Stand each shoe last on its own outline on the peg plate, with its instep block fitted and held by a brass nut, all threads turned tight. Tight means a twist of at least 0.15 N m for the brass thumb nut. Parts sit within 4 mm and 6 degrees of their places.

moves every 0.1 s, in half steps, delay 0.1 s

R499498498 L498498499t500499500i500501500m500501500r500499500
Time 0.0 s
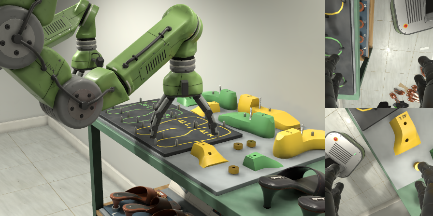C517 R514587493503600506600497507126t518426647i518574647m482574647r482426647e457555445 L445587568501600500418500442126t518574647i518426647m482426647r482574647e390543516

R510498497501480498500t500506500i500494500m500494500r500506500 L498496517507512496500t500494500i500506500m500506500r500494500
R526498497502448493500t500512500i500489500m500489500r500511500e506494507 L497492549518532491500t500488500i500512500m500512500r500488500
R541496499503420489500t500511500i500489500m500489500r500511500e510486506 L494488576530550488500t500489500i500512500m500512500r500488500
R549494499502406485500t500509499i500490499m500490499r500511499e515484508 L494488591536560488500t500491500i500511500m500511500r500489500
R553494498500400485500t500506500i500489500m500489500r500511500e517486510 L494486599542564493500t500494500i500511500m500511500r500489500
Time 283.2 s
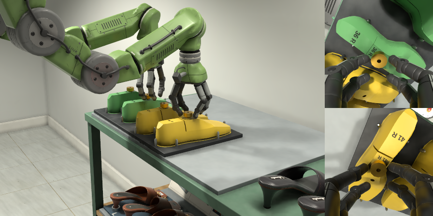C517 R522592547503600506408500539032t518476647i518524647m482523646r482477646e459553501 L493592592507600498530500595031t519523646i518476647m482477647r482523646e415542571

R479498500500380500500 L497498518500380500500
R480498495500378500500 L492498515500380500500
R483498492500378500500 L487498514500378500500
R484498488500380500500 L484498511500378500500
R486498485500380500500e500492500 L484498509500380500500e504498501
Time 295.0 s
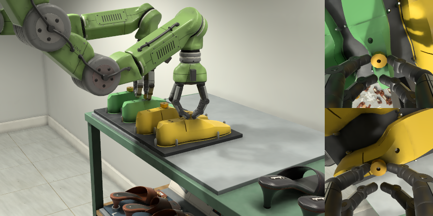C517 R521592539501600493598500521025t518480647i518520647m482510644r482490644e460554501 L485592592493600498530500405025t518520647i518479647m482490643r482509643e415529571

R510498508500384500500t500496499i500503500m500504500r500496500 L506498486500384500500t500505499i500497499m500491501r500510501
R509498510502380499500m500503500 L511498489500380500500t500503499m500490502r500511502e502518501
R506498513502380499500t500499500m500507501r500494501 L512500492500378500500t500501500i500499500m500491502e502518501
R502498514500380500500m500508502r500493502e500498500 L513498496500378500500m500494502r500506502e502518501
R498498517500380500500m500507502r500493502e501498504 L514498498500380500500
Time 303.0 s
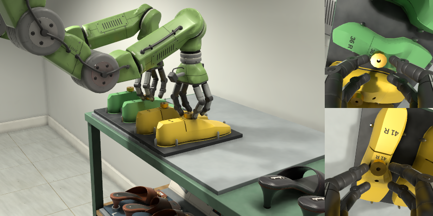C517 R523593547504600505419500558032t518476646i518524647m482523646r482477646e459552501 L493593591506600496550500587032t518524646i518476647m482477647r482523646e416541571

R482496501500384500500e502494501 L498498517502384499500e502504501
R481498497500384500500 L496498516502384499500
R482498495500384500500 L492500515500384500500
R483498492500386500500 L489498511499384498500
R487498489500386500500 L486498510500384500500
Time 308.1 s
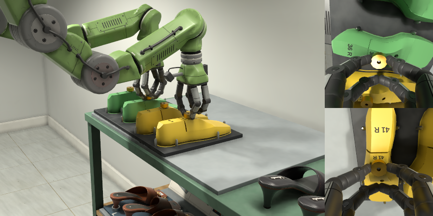C517 R524593545506600503454500589020t518482646i518518646m482505642r482495642e459553501 L492593590504600494580500560019t518518646i518482646m482496641r482506641e415539571

R498498484500604500500 L484498494500602500500
R496498485500604500500 L482496497500602500500
R494498485498598501500 L483496498500598500500
R492498488498590501500 L484496500500588500500
R491498490500578500500 L486496502499576498500
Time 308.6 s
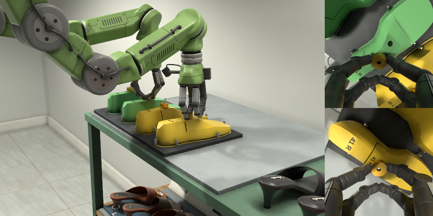C517 R524593541506600497544500590019t517483646i518518646m482505642r482495642e459554501 L488593589498600493596501472019t519517646i518483646m482496641r482506641e415535571

R492498492499566498500 L488496503499566498500t500482492i501527487m500512494r500487494
R493498491499554498500 L491498505500554500500t500484494i501523490m500509496r500491496
R494498493500546500500 L493498504500544500500t499489496i501517493m500502499r500497499
R495498495500538500500 L495498504500536500500t499486495i501520491m500506497r500493497
R493498498500530500500 L494498502500530500500t499483493i501524489m500510495r500490495
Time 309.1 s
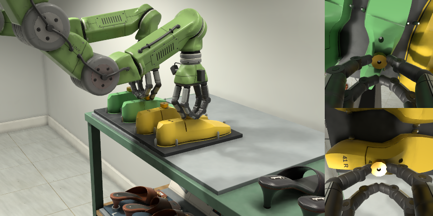C517 R523593539504600494583500555018t517483646i518518646m482505642r482495642e459554501 L486593590495600495569500428019t519518646i518483646m482495642r482507642e415532571

R495498497500520500500t502524488i499467483 L496498501502520499500t499481492i501527487m500514493r500487493
Lt499479490i501530485m500516491r500484491
Ri499467483 Lt499477489i501533482m500519489r500481489
Ri498467483 Lt499476488i501534481m500520488r500480488
Ri498467483 Li501534481
Ri498467483 Li502534481
Ri498467483 Lt499476489i502534481
Ri498467483 L496498501500502500500i502534481
Ri498467483 Li502534481
Ri498467483 Li502534481
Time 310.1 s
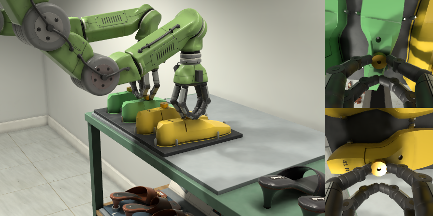C517 R522593539503600494589500546019t517483646i518518646m482505642r482495642e459554501 L485593591494600496561500421018t519517646i518483646m482496642r482506642e415532571

Ri498467483 Li502534481
Ri498467483 Li502534481
Rt501526486i498464480m500477486r500523486 Lt499482492i502527487m500515491r500485492
Rt501528485i498461478m500475484r500525484 Lt500494498i501510497m500505498r500494498
R498498499500504500500t502529484i498461477m500475483r500526483 Lt500501500i500499500m500499500r500501500
R498498499500508500500i498461477 Lt500501500i500499500m500499500r500501500
R496498499500510500500i498461477 Lt500501500i500498500m500499500r500502500
R496498499500518500500i498461477 Lt500501500i500498500m500498500r500502500
R494498500500526500500i498461477 Lt500505500i500495500m500492501r500508501
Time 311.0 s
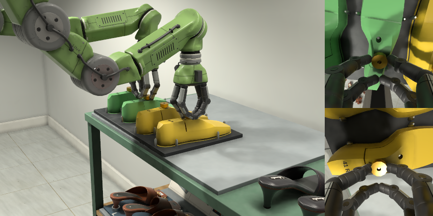C517 R522593539503600494591500542018t518484646i518518646m482505642r482495642e459554501 L485593591494600496560500420024t519520646i518480647m482493642r482509642e415532571

R493498498500532500500i498461477 Lt499506500i500495500m500487503r500511503
R493498498500534500500i498461477 Lt499504500i500497500m500487503r500512503
R493498498500530500500i497461477 Lt499500500m500490503r500509503
R496498499500526500500i497461477 Lm500494502
R496498499i497460477 Lt500499500m500496501r500503501
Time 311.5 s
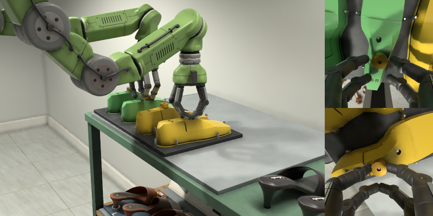C517 R521593539501600494599500517018t518483646i518518646m482505642r482495642e459554501 L485593591494600496560500420033t518525646i518476647m482479646r482522646e415532571

R498498499500508500500i497461477
Ri497460477
Ri497461477 Lr500501500
Rt501522489i498469485m500480488r500520488
Rt500508497i499488496m500493496r500507496 L498498499500508500500
Rt500499500i500500501m500501500r500499500 L496498499500516500500t500497500i500503500m500503500r500498500
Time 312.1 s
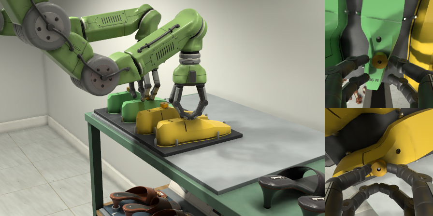C517 R521593539500600494599500513019t517483646i518518646m482505642r482495642e459554501 L485593591494600496560500420032t518524646i518476647m482476646r482524646e415532571

R498498499i500501500 L496500499500512500500t500495500i500505500m500505500r500495500
Rt501499500i500502500m500501500r500499500 Li500505500
Rt501499500i500502500m500502500r500499500 Lt500495500i500505500m500505500r500496500
Rt501495500i500506500m500508501r500492501 Lt500499500i500502500m500501500r500499500
Rt501494500i500507500m500512503r500488503 Lt500489496i500517494m500516494r500485494
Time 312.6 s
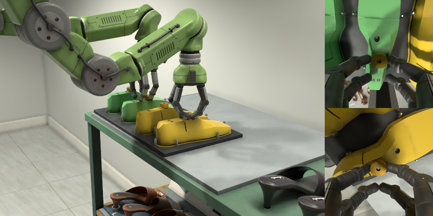C517 R521593539500600494599500512024t517480646i518520646m482507642r482492642e460554501 L485593591494600496554500416024t518520647i518480647m482481646r482519646e415531571

Rt501493500m500513503r500487503 Lt500479490i500531484m500529485r500471485
Rt501495500i500502500m500510503r500490503 Lt500473486i500538478m500534480r500466480
Rt500498500i500499500m500506502r500494502 Lm500523486r500477486
Ri500498500m500504501r500496501 L498496501499502498500i500537478r500478487
Rt500501500 Li500538478
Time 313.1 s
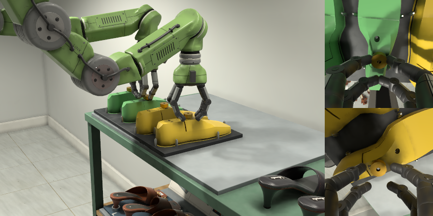C517 R521593539500600494599500512038t519472646i518526646m482522646r482478646e460554501 L485593591494600496554500416019t519517646i518483646m482495641r482505640e415531571

Rt500502500 L498496501500504500500
L498496501500506500500
L496496501502512499500
L496496501502520499500
L497496503500528500500
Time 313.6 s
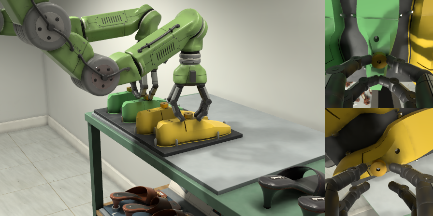C517 R521593539500600494599500512035t519474646i518525646m482524646r482476646e460554501 L485593591494600497550500413019t519517646i518483646m482495641r482505640e414531571

L495496504499532498500
Rt500501500e502500501 L497496503499532498500e502486501
L497496503500532500500
L497496503500528500500
L497496503500522500500
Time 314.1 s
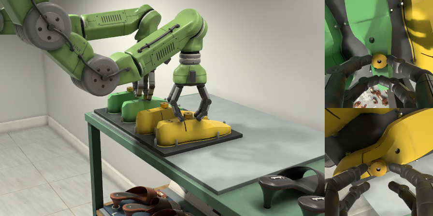C517 R521593539500600494599500512034t519475646i518525646m482524646r482476646e460554501 L484593592493600498525500403019t520517646i518483646m482495641r482505640e415529571

hold
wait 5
Li501538478r500478487
Lt499478490i501532484m500518490r500482490
Lt499491497i500513496m500507497r500493497
Lt500501500i500500501m500499500r500501500
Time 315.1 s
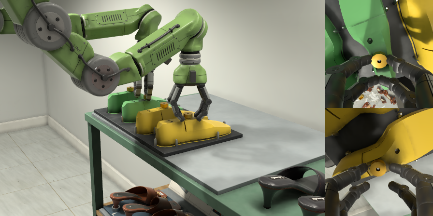C517 R521593539500600494599500512033t519475646i518525646m482524646r482476646e460554501 L484593593492600499516500401019t520518646i518482646m482495641r482505641e415528571

Lt500501500i500499500
Lt500501499i500499499m500499499r500501499
Lt500501500i500499499m500499500r500502500
Lt500504500i500496499m500494501r500506501
Lt499506500i500495499m500488503r500511503
Lt499504500i500496500m500487504r500512504
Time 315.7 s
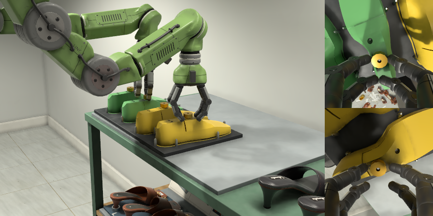C517 R521593539500600494599500512033t519475646i518525646m482524646r482476646e460554501 L484593593493600499516500401026t520521646i518479646m482492641r482509641e415528571

Lt499501501i500498501m500489504r500510504
Lm500493503r500507503
hold
hold
Lm500499500r500502500
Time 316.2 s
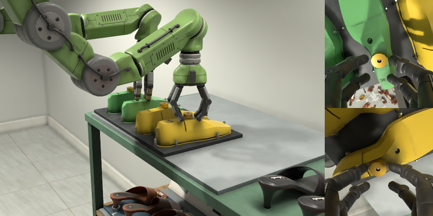C517 R521593539500600494599500512033t519475646i518525646m482524646r482476646e460554501 L484593593493600499516500401034t519525647i518475647m482477647r482524646e415528571

Lm500499500
Lr500501500
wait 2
R501470496499500498500 L497474503501500498500
R507446488502498493500 L492450510503498495500
R527440463507496481500 L475444538510492485500
R548446439512494470500t500497500i500504500m500504500r500496500 L458456566516484477500t500502500i500498500m500497500r500502500
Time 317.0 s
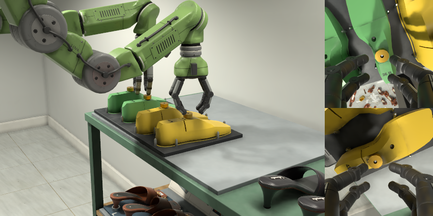C517 R523586537504600495599496513033t519475646i518525646m482524646r482476646e460552501 L484586595496600500517501401034t519525647i518475647m482476647r482524646e413526571

R561454427515492463500t500491500i500509500m500509500r500491500 L451466584519478472500t500508500i500492500m500492500r500508500
R566462424512490461500t500486500i500514500m500514500r500486500 L450476590521478471500t500513500i500487500m500487500r500513500
R570468423509492464500t500485500i500515500m500515500r500485500 L451482592520478474500t500516500i500484500m500484500r500516500
R572470424506492469500e500510477 L453484592516478475500r500512500e449536502
R572470424504492470500e505506482 L453482592515478477500e458534505
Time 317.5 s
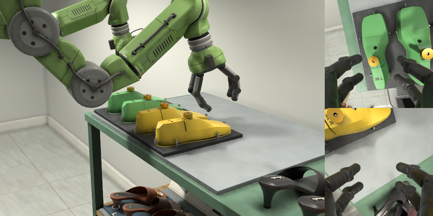C517 R541575517536593507591464518063t519460646i518539646m482539647r482461647e458558490 L472579618520596518537510408062t519540647i518461647m482462647r482538647e395533571

R569470425503494472500 L451482592513478480500
R560472432500494477500 L451480592512478482500
R549476445499496482500 L450480590510478485500
R526486468499498490500 L452482590510478485500
Re493490496 L453482592509478487500
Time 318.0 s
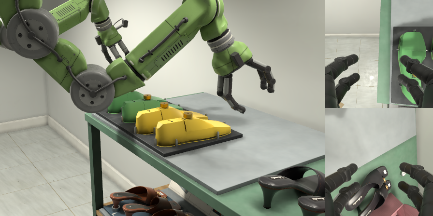C517 R557568500553584510581446522070t519457646i518543646m482542646r482458647e461558482 L460573644531589533557510418070t519543647i518457647m482458647r482543646e386539573

R498498501499500498500 L453480594507478488500
L453482592506478490500
L456482583506480492500
L463484568505482495500
L478490539
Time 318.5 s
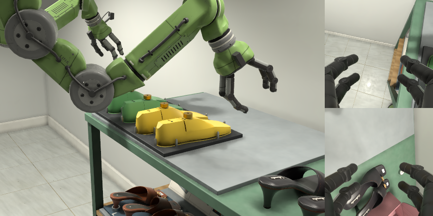C517 R558568500554584510581446522070t519457646i518543646m482542646r482458647e461558481 L449569668532584543572508431070t519543647i518457647m482458647r482543646e385540581

L491494513
hold
hold
hold
hold
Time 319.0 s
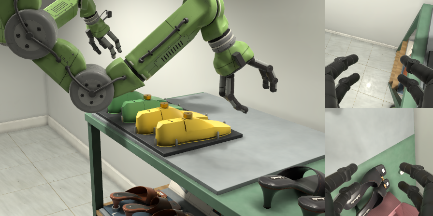C517 R558568500554584510581446522070t519457646i518543646m482542646r482458647e461558481 L448568671531584545574508433070t519543647i518457647m482458647r482543646e385539583

L499500498
hold
L499500498
hold
hold
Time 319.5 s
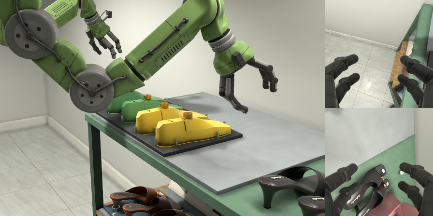C517 R558568500554584510581446522070t519457646i518543646m482542646r482458647e461558481 L448568671531584545574508433070t519543647i518457647m482458647r482543646e385539583

hold
hold
hold
hold
hold
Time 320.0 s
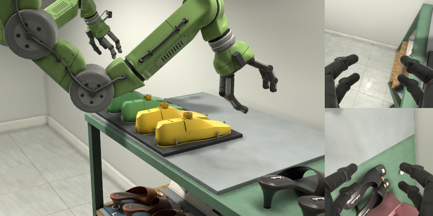C517 R558568500554584510581446522070t519457646i518543646m482542646r482458647e461558481 L448568671531584545574508433070t519543647i518457647m482458647r482543646e385539583

done
